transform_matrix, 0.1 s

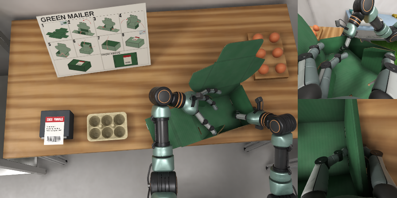R 592 -151 25, 44 36 -82, 19 -93 -30, 5, tips 0 -6 141, 12 16 147, -12 16 146. L 584 -23 158, -18 -91 -38, -98 16 7, 115, tips 0 97 132, 12 -65 148, -12 -5 146. Base. Camera 296 260 1322, 29 -3 -96, -9 -100 0
right matrix: 0.879 0.193 0.436 0.592 0.026 -0.933 0.359 -0.151 0.476 -0.305 -0.825 0.025; gripper: 0.005; thumb: 0.000 -0.006 0.141; index: 0.012 0.016 0.147; middle: -0.012 0.016 0.146
left matrix: -0.003 -0.984 -0.176 0.584 -0.387 0.163 -0.908 -0.023 0.922 0.066 -0.381 0.158; gripper: 0.115; thumb: 0.000 0.097 0.132; index: 0.012 -0.065 0.148; middle: -0.012 -0.005 0.146
base: 0.000 0.000 0.000

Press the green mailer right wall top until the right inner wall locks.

right matrix: 0.883 0.182 0.433 0.589 0.020 -0.936 0.352 -0.145 0.469 -0.302 -0.830 0.022; gripper: 0.000; thumb: 0.000 -0.003 0.140; index: 0.012 0.006 0.143; middle: -0.012 0.005 0.143
left matrix: -0.007 -0.993 -0.118 0.588 -0.381 0.112 -0.918 -0.028 0.925 0.038 -0.379 0.153; gripper: 0.099; thumb: 0.000 0.070 0.148; index: 0.012 -0.063 0.148; middle: -0.012 -0.004 0.145
